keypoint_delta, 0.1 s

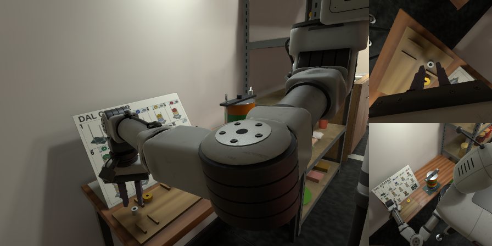R -171 356 471, 0 100 0, -100 0 -4, 28. Base. Camera 407, -3 30 95, 100 9 0

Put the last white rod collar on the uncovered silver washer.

R500512501 B500500500
